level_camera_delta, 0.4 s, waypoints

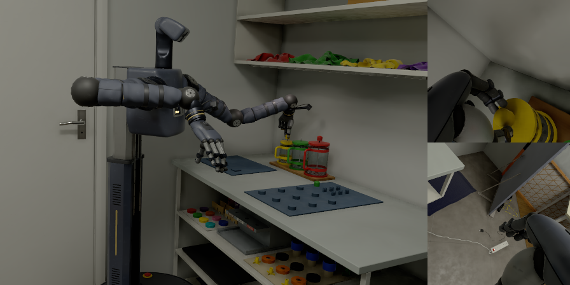R 8 325 1362, 0 100 0, 69 0 -72, 96, tips 15 -12 123, 21 106 124, 4 106 125, -13 107 122, -28 104 102. L 429 394 2418, 0 100 0, -4 0 -100, 25, tips 15 -26 124, 24 -67 125, 6 -66 126, -10 -40 66, -22 -39 59. Base. Camera 565, 1 19 98, 100 -5 0

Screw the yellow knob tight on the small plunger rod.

R500500500 L500501500500500500495t500500500i500501500m500503499r500500499l500500499 B500500500
